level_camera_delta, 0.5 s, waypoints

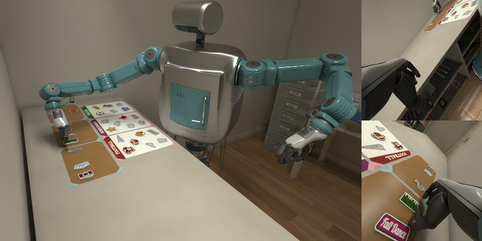R -482 515 846, 0 100 0, 58 0 -82, 22, tips 16 21 106, 17 73 108, 6 43 74. L 388 403 595, 0 100 0, 94 0 33, 28, tips 16 -17 107, 16 -76 107, 6 -44 75. Base. Camera 535, 3 41 91, 100 -7 0

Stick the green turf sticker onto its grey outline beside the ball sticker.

R501508500500500500500t500500500i500500500m500500500 L500500500500500500501t500500499i500500500m500500500
